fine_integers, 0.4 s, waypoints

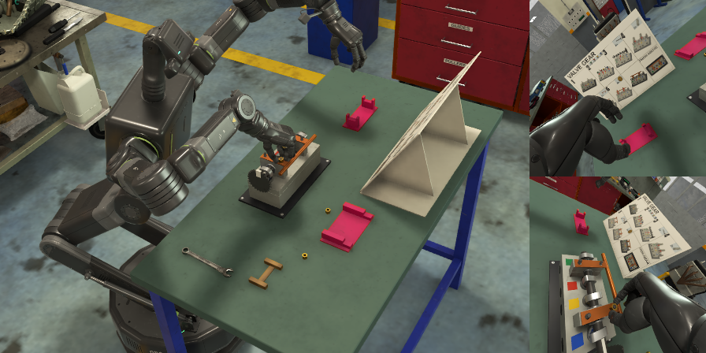R 448 -84 990, 0 0 -100, 88 47 0, 4, tips 15 33 124, 16 60 125, 7 43 74, -10 40 66, -21 39 59. L 568 284 1062, 0 0 -100, -93 37 0, 46, tips 14 -16 125, 24 -76 125, 6 -77 125, -10 -40 66, -21 -39 59. Camera 797 -1372 2119, -22 71 -67, 97 23 -7
44763,-8403,99011,-16226,-26887,19,381,1518,3308,12388,1557,6049,12531,656,4330,7408,-993,4004,6553,-2106,3884,5934,56781,28350,106200,-17610,26016,9,4563,1449,-1612,12476,2394,-7642,12515,597,-7709,12492,-1006,-3994,6634,-2103,-3910,5929

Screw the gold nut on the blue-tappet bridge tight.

44699,-8425,98988,-21997,-22372,31,0,1696,4685,11954,1820,4765,12082,660,4341,6884,-989,3999,6030,-2012,3987,5459,56770,28360,106227,-17608,26013,15,4614,1458,-1583,12400,2398,-7647,12513,594,-7715,12488,-1023,-4011,6564,-2065,-3913,5945
